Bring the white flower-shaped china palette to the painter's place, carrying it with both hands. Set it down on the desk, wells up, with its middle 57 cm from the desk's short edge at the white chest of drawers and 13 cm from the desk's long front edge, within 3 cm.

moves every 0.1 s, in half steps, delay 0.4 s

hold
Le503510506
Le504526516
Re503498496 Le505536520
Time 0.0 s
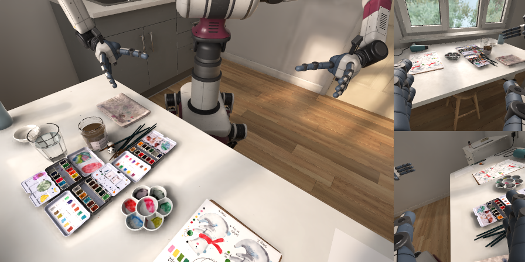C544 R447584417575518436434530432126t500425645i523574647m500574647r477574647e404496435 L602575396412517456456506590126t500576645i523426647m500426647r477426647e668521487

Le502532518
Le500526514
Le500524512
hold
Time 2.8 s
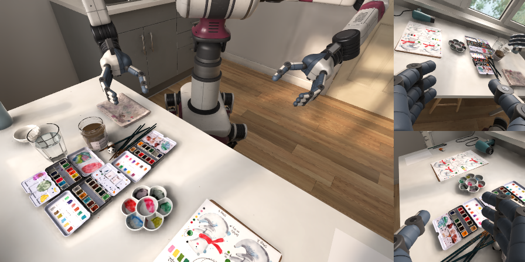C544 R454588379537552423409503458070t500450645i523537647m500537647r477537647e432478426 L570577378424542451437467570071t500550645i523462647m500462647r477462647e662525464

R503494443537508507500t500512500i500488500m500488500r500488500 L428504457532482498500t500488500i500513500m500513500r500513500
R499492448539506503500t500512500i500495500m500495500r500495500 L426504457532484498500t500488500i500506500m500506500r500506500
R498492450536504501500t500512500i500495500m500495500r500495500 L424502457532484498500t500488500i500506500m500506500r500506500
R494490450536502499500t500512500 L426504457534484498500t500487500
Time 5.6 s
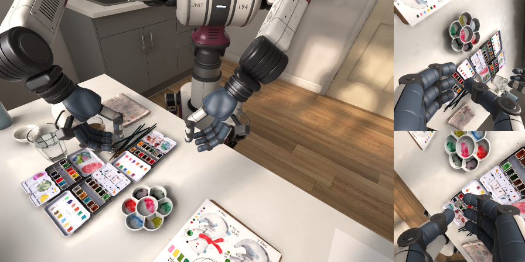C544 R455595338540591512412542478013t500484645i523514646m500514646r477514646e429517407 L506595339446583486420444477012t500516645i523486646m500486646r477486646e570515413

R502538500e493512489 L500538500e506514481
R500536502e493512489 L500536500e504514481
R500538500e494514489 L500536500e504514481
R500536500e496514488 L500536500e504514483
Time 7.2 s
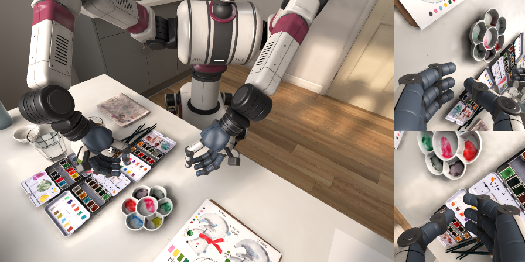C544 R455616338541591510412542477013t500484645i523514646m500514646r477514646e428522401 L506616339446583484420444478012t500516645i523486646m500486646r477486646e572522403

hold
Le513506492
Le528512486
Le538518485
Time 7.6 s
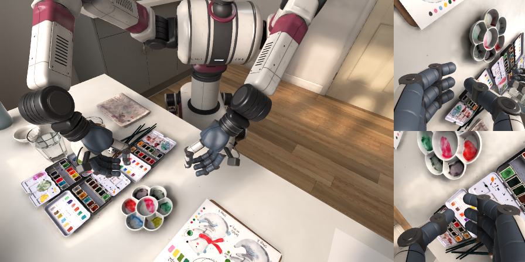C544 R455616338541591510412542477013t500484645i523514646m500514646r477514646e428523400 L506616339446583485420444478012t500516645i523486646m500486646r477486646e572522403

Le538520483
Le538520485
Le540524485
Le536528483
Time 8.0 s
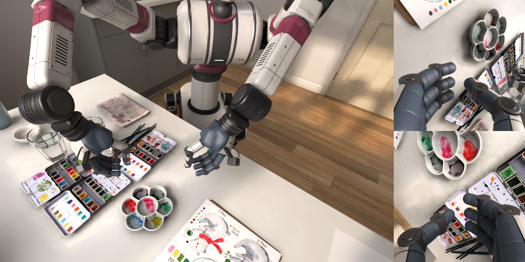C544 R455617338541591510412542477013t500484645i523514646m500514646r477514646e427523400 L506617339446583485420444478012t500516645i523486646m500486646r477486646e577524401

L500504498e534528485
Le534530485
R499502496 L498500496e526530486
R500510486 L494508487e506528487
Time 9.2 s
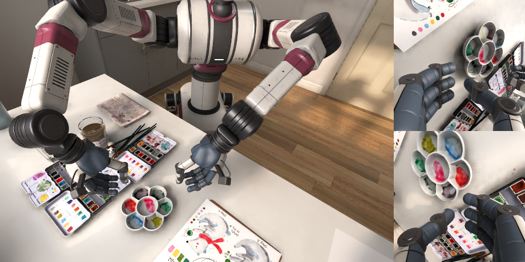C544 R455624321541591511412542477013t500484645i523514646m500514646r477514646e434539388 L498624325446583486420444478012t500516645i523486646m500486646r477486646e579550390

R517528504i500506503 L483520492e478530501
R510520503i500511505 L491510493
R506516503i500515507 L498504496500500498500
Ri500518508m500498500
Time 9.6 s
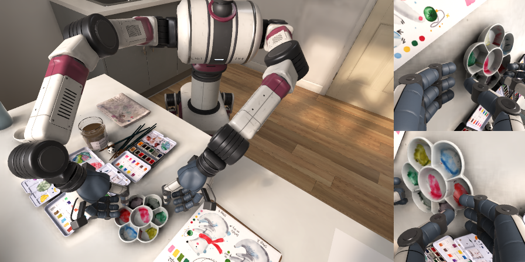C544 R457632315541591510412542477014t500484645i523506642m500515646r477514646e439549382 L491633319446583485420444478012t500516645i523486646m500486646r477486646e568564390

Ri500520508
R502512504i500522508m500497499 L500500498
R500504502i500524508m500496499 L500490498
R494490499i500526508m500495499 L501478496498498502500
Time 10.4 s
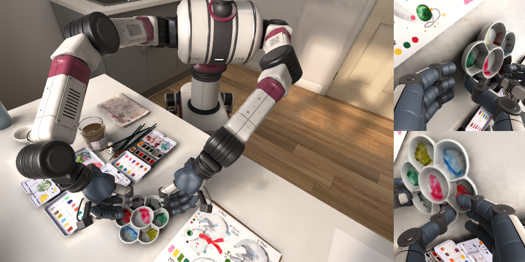C544 R458630315541591510412542477017t500484645i523513647m500519648r477514646e440548383 L491631318445582484421443477013t500516645i523486646m500486646r477486646e568564389

R493536481502516500500i500490497m500502500 L493528481495484511500
R507542491500508500500i500492498m500503501 L486536486497492506500
R518538500i500497501 L484528488
R521532503 L487518492
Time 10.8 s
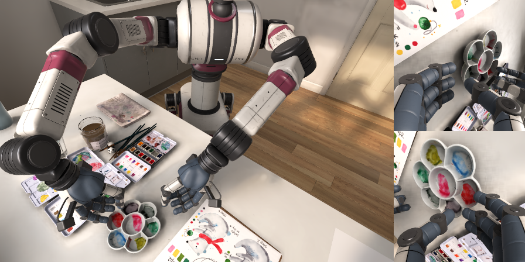C544 R454627310542591504410542491010t500484645i523525649m500512646r477514646e439550382 L491627315440575473431434469013t500516645i523486646m500486646r477486646e574559389

Ri500507504m500508503 L491510495
Ri500511506m500511505
Ri500514507m500514506
Ri500516507m500516507
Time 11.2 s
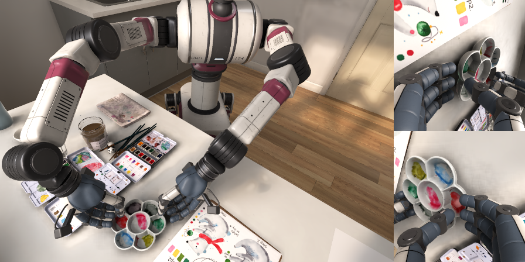C544 R456631309542591501409542494005t500484645i523507643m500506643r477514646e440552382 L489633312439573470434432467013t500516645i523486646m500486646r477486646e571565389

Ri500518507m500518507
Ri500519508m500520508
Ri500521508m500521508 L499502492
Ri500522508m500522508
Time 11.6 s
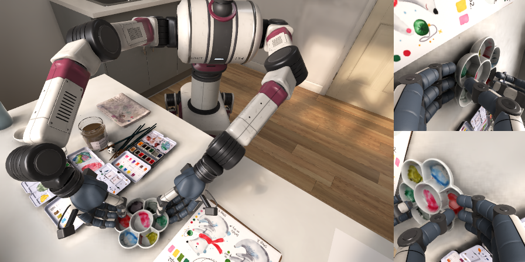C544 R456631309542591501409542494004t500484645i523506643m500506642r477514646e440551382 L488633312439573470434432468013t500516645i523486646m500486646r477486646e570566389

Ri500523507m500523507
Ri500524507m500524507
Ri500525507m500525507
Rt500501500i500519507m500519507r500499500 Li500501500m500501500r500501500
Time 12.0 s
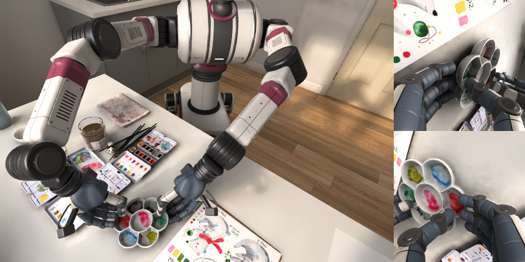C544 R456631309542591501410542494007t500484645i523508644m500508644r477514646e440551382 L488633312439573470434432467013t500516645i523486646m500486646r477486646e570566389

Rt500504500i500508503m500504504r500496500 Li500504501m500504501r500504501
Ri500505502m500501503 Li500504500m500504500r500504500
Rt500504500i500505502m500500502r500495500 Li500505500m500505500r500505500
Rt500504500m500502503r500495500 Li500506500m500506500r500506500
Rt500504500m500503504r500495500 Li500501500r500501500
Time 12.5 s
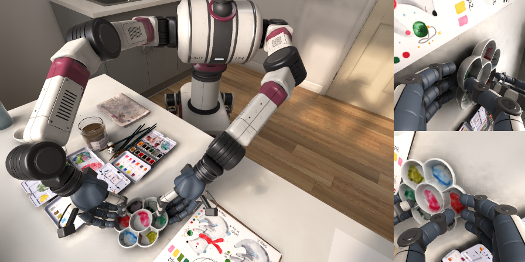C544 R457631309542591501410542494008t500484645i523509645m500509644r477514646e440551382 L488633312439573470434432468013t500517645i523486646m500486646r477486646e570566389

Rt500505500m500503504r500495500 Lm500505500r500499500
Rt500505500m500502504r500496500 Lt500494498i500503498m500502498r500503498
Rm500504503r500499500 Lt500487495i500507497m500505497r500508497
Rt500505498i500506504r500499500 Lt500481491i500510496m500509495r500511496
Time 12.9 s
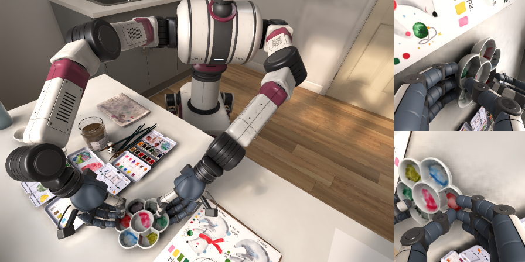C544 R456632309542591501409542494000t500488645i523505642m500503643r477509647e440552382 L488633312439573470434432468007t500517645i523491647m500492647r477491647e570566389

Rt500506497m500503502r500499499 Lt500485494i500508497m500507497r500509497
Ri500505504r500498499 Lt500485493i500509496m500508496r500509496
Rt500505498m500504503 Lt500484492r500510496
R506518503t500504498 L499500496
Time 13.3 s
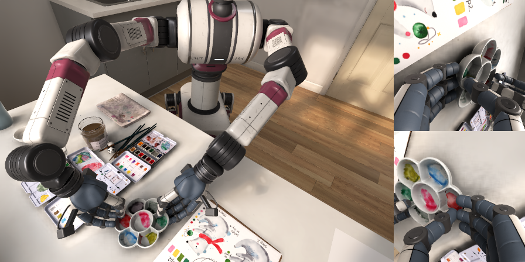C544 R456632309542591501409542494000t500489646i523505642m500502644r477505647e440552382 L488633312439573469434432468003t500514644i523492646m500493646r477491646e570566389

R506512503 L499496496
R506502503m500504502 L500486498
R507490505i500505503m500504502 L500474500
R509476507 L504466501
R509464509 L509462505
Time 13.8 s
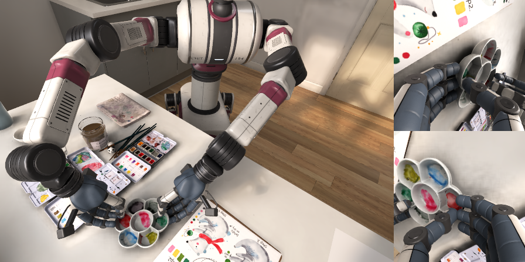C544 R456631309542591501409542494000t500489646i523505643m500503644r477503646e440551382 L488632311439573470434432467002t500513644i523492646m500494646r477492646e570566389

R511468511t500510495i500497499m500496498r500496498 L513466508
R511480511t500516491i500494497m500492496r500493496 L515478510
R509492509t500516491i500494497m500491496r500493497 L511490509
Rt500507496i500499500m500495498r500498500
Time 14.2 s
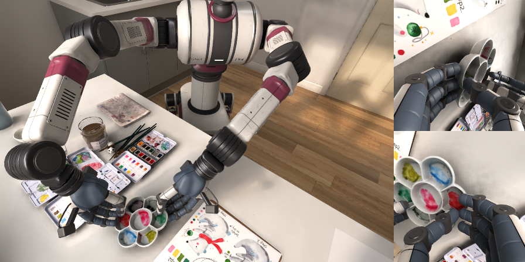C544 R457627309542591502410542494000t500491645i523509646m500507646r477503646e440546383 L489627312439574470434432467002t500514644i523493646m500494645r477492646e572559389

Rt500499500i500505502m500497499r500504502 L500502500500500502500
Rt500496501i500506503m500499500r500506503 Li500508497m500506498r500511495
Rt500497501i500505502 L500502500
hold
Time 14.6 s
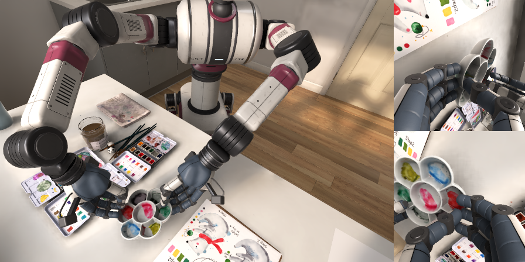C544 R459623311542591503409542494000t500496642i523504643m500509646r477497643e440542384 L491622314440574469434432468002t500514644i523493646m500494645r477491647e575554389

Rt500504499i500499500m500497499r500499500 L500502502
R502506500t500511495i500495498m500493497r500495498 L501504504
Rt500516492i500493497m500490496r500493496
Rt500510495i500496498m500493497r500496498
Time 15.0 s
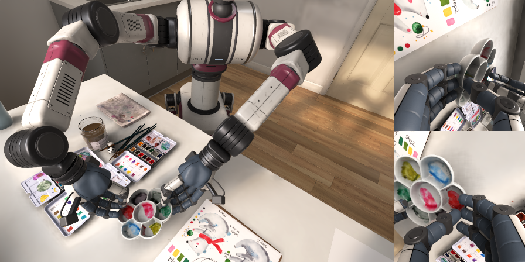C544 R459623311542591503409542494000t500492643i523509646m500508646r477502646e440542384 L491622313439573470434432467002t500514644i523493646m500494645r477492646e575555389

Rt500502499i500502501m500496499r500502501 L500500500
Rt500495502i500506503m500499500r500506503
R498502498r500506503
R494498497t500493501i500505501m500502500r500507502
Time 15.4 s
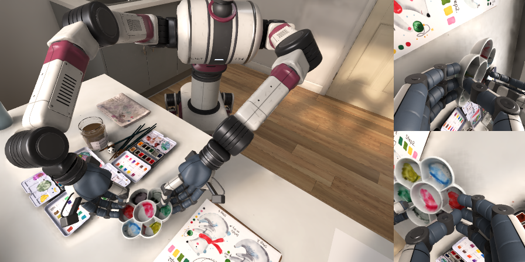C544 R460623311542591503410542494000t500497642i523504644m500509646r477498643e440542384 L491622314439573470434432467002t500514644i523493646m500494646r477492646e575554389

R491496495501498496500t500491501i500505500m500506500r500510501
R487498490501498492500t500490501i500505500m500507500r500511500
R482504486501496490500r500509500
R488516487501496490500t500496501
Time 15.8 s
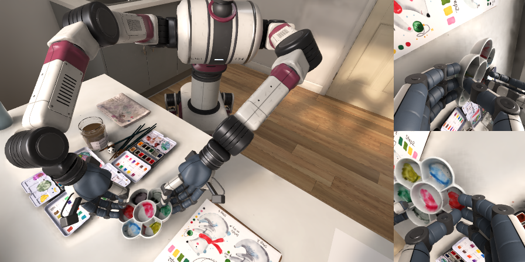C544 R459623311542591503409542494000t500493643i523509646m500509647r477502646e440543384 L491622314439573470434432467002t500514644i523493646m500494646r477492646e575554389

R501526492501498492500m500501500
R512526496 L500500500
R518518500m500499500
R518508502t500501500
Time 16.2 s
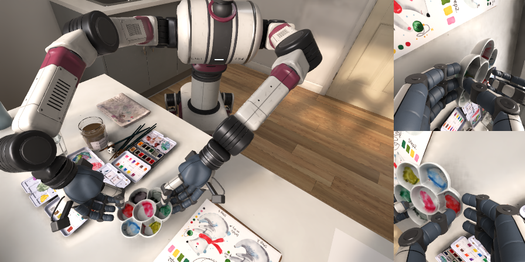C544 R456623309547588504412547492014t500484645i523514646m500515647r477513646e439552382 L491622314439573470434432467002t500514644i523493646m500494646r477492646e575554389

R512504500 Lt500483492m500505499
R506502501
hold
R500500500
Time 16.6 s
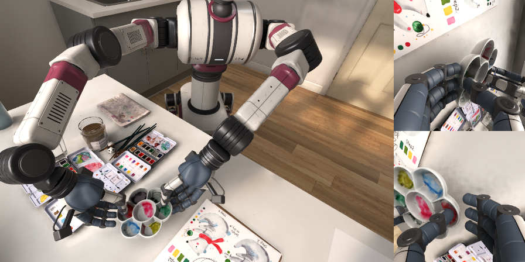C544 R459627308549587505414550492015t500483645i523514646m500515647r477515646e440554381 L491622314439573470434432467002t500514644i523493646m500494646r477492646e575554389

hold
R500500500t500505500i500496500m500495500r500496500
R498494500500498498500
R498490500t500505500m500495500r500496500
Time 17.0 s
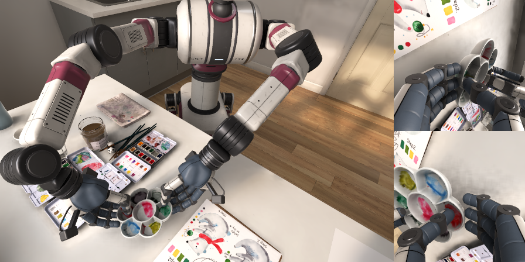C544 R460627308549587505414550492014t500484645i523514646m500515647r477515646e441554381 L491622314439573470434432467002t500514644i523493646m500494646r477492646e575555389

R498492500t500505500i500496501m500500499r500496501
Rt500505500i500496500m500501499r500496500
R500498500t500505500i500495500r500495500
R500496500500500502500t500501500i500499500m500499500r500499500
R500490502499500506500t500507496i500497498m500495498r500497498
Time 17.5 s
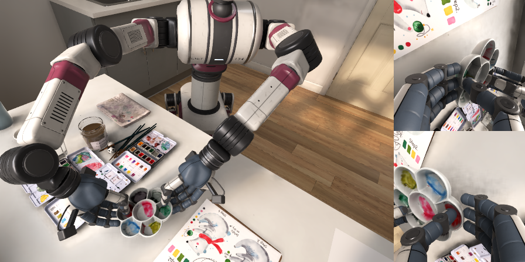C544 R460626308550586505414550491007t500488645i523510646m500513647r477511647e440554381 L491622314439573470434432467002t500513644i523493646m500494646r477492646e575554389

R500486502499500508500t500513493i500494497m500491497r500494497
R500484502499500508500t500516491i500492496m500489496r500492496
R498486500499500508500t500512494i500495498m500490497r500495498
R498490500499500508500i500496498m500489496r500495498
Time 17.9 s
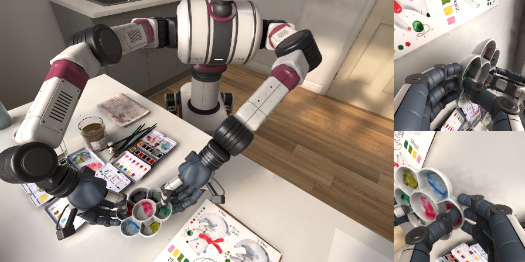C544 R460625308549587505413549491005t500492645i523507647m500514647r477507647e441552381 L491622314439573470434432467002t500513644i523493646m500494646r477492646e575555389

R500492500t500512493 Lt500483492i500509497m500507498r500512495
Rt500513493i500496498m500489496
hold
hold
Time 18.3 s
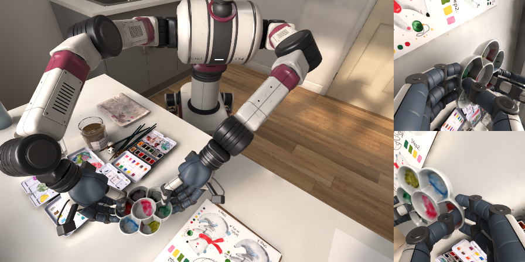C544 R460622308544590504411544491000t500495643i523503645m500512646r477504645e442548382 L491622314439573470434432467001t500513644i523493646m500494646r477492646e575555389

hold
hold
hold
R498498500
R498496500
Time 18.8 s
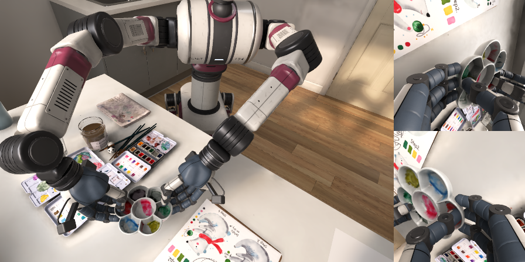C544 R460622308542590504410543491000t500495643i523503644m500512646r477503645e442547382 L491622314439573470435432467001t500513644i523493646m500494647r477493646e575555389

Rm500488496
Rt500514493i500495498r500495498
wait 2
R504498503m500487495 L504498503
R509498509502500500500 L511498509e518494498
R523496519 L524494517502500500500e532482500
R534494528504500499500 L536494528504500499500e543470503
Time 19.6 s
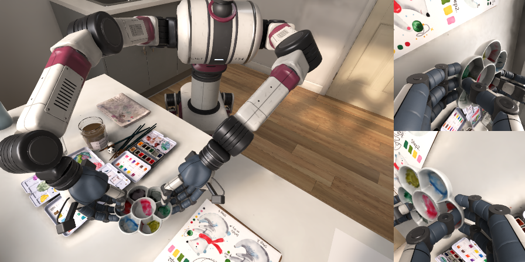C544 R459621308542590504410543491000t500495644i523503644m500512647r477503645e442547382 L491622314439573470435432467001t500513644i523494646m500494647r477493646e575555389

R547494538506500499500 L549492538506500499500e555458507
R560494547506500497500 L563490548506500499500e564452510
R569496554506500497500 L571492553506500499500e573452517
R572494557506500499500 L574494557506500499500e573456521
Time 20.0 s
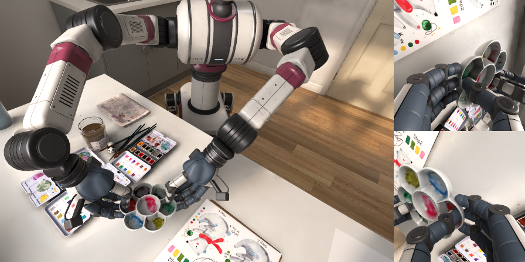C544 R464621312543590506410543491000t500495644i523503644m500512647r477503645e443542384 L496622317439574471434433466001t500513644i523494646m500494647r477493646e581551390

R574500559 L574500559e572462523
R574506557504500499500 L576504557504500498500e572466527
R574506559 L576504559
R574504559502500498500 L576504559
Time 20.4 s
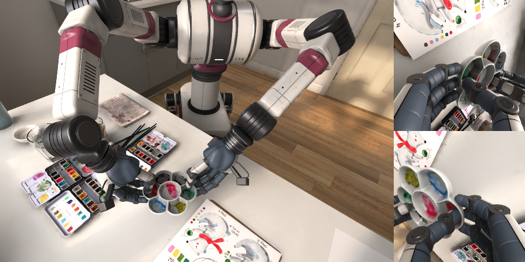C544 R478620323543590509411544493000t500495644i523502644m500512647r477503645e445531388 L510620329440575473434434463001t500513644i523494646m500494647r477493646e596540393

R572510559e520476512 L574510557e539486519
R572516555e521482507 L574516555502502500500e562490530
R560526547502500500500 L562526546502500500500e559508523
R545538535 L547540534
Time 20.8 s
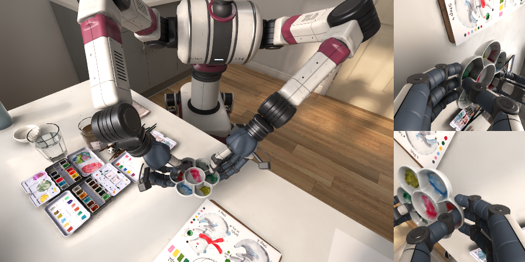C544 R495621335544589511411545494000t500495644i523502644m500512647r477503645e450523391 L526621341441576474434435462001t500513644i523494646m500494647r477493646e611533400

R525546521 L527546521
R511542511 L513540508
R505530505 L507528505
R502518502 L504518501
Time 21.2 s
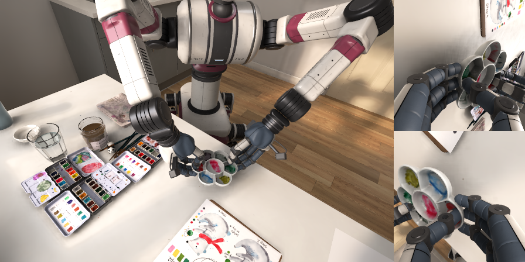C544 R508627346544589511411544494000t500495644i523502644m500512646r477503645e455521391 L539627351440576475434436462001t500513644i523494646m500494647r477493646e622533404

R500510500 L502510500
R500506498
Li500508496m500507496r500510495
hold
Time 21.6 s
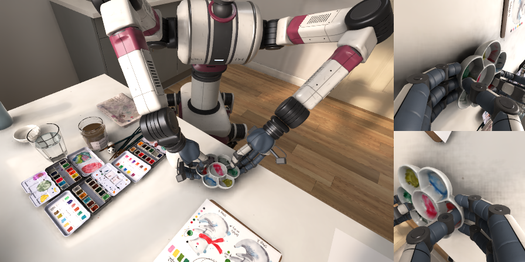C544 R510634347544589511411545494000t500495644i523502644m500512646r477503645e457525389 L541634353441577475433436462001t500513644i523494646m500494647r477493646e623536403

Rt500513493i500496499m500488495 L500502498t500485493i500507497m500506497r500509496
Rt500506497i500498499m500495498r500498499 Lt500493497i500503498m500503499r500504498
R500500498t500499500i500501500m500501500r500501500 L500500498t500501500i500499500m500500501r500499500
R500498498t500498500i500502500m500502500r500502500 L500498498t500502500i500498500m500498500r500498500
R500496498t500497500i500503500m500503500r500503500 L500496500t500503500i500496500m500497500r500497500
R500494500t500496500i500504500m500504500r500504500 L500492502t500503500i500495500m500496500r500496500
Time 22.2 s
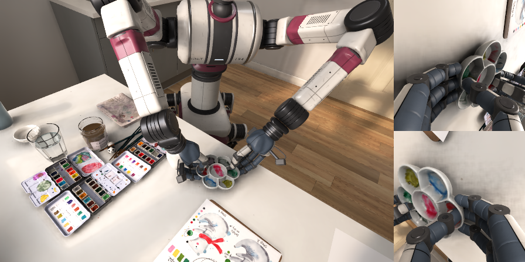C544 R510634347544589511411545494001t500494644i523503645m500512646r477503645e457525388 L541635353441577475433436462002t500514645i523494646m500494647r477492646e623537403

R498490500t500489500i500512501m500510500r500512501 L502488502t500509500i500486500m500486500r500489500
R496484501t500481501i500520501m500518500r500522501 L504482501t500517500i500479500m500481499r500481500
R494478499t500474500i500525501m500523500r500522501 L506476503t500524500i500478501m500475500r500475500
R488466500498500500500t500476501i500523501m500519500r500523501 L513464504501500496500t500518500i500480501m500480500
R480450499496500501500i500516501m500510500 L519450508501502492500t500511500r500488500
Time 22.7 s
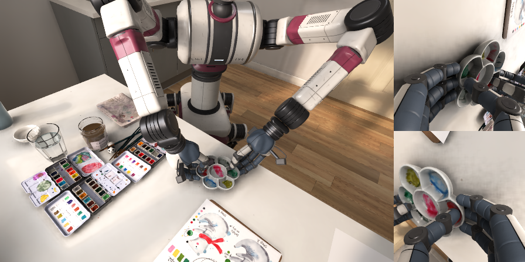C544 R509634347544589511411545494008t500490644i523506645m500515646r477507645e456524389 L541633353441577475433436462009t500517645i523490646m500491647r477489646e623536403

R474436499494502501500t500491500m500503500 L522436513500502488500i500493500
R469428498494502503500i500504500r500504500 L524428515500500488500e502436546
R471430498494500503500m500499500e450472535 L524428513500500488500e504446546
R478438499496498502500e408504524 L522436511500502488500m500499500
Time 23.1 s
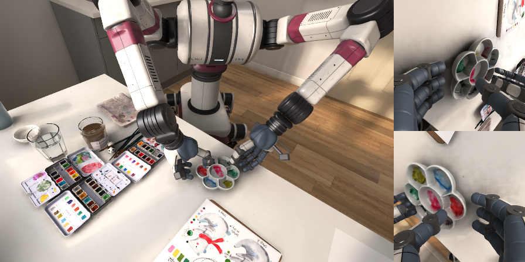C544 R507627347544589510411545494053t500467645i523532646m500537647r477531647e454519393 L544627353442578476432438462053t500537645i523466647m500466647r477465646e624529408

R479452497496500501500e408518518 L513452506501502490500
R485468496496500501500e439516512 L511468505501500494500e507486519
R494482499498500500500e469510506 L508482503e511498511
Re490504501
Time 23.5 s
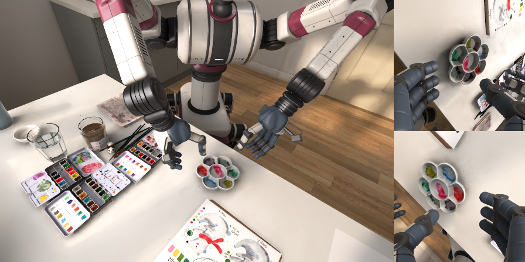C544 R502612346543590506410543492060t500461645i523537647m500539647r477537647e443514400 L549612357449583476427444462059t500539645i523462647m500463647r477463646e625517417

hold
R500500500
hold
hold
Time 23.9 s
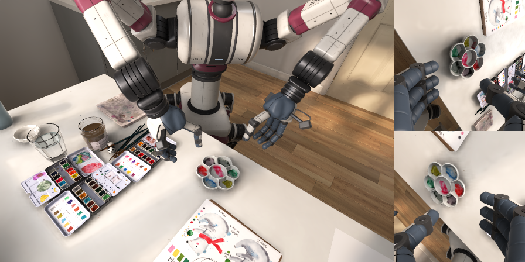C544 R499606346542590504410543492060t500460645i523538647m500538647r477537647e435516402 L551606358452585476424447462060t500540645i523462647m500462647r477463646e626515420

hold
hold
hold
hold
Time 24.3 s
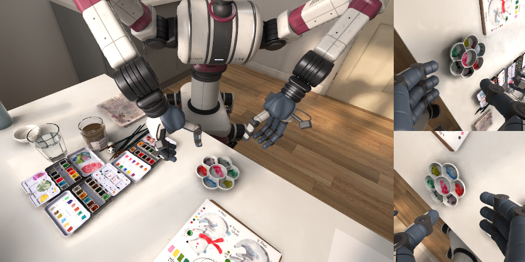C544 R499606346543590504410543492060t500460645i523538647m500538647r477537647e435516402 L551606358452585476424447462060t500540645i523462647m500462647r477463646e626515420

hold
hold
hold
hold
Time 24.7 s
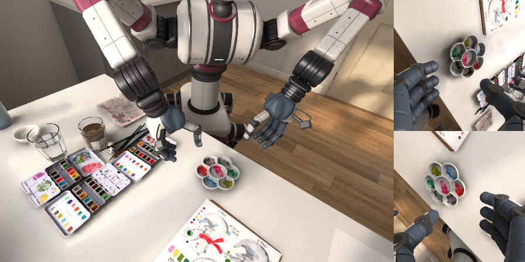C544 R499606346543590504410543492060t500460645i523538647m500538647r477537647e435516402 L551606357452585476424447462060t500540645i523462647m500462647r477463646e626515420

hold
hold
hold
hold
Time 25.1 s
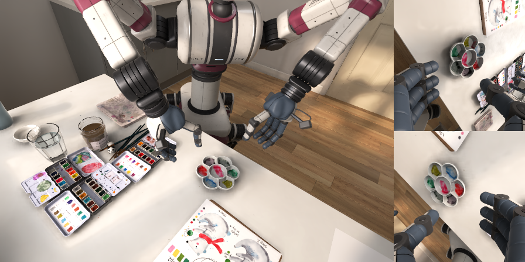C544 R499606346543590504410543492060t500460645i523538647m500538647r477537647e435516402 L551606357452585476424447462060t500540645i523462647m500462647r477463646e626515420

done
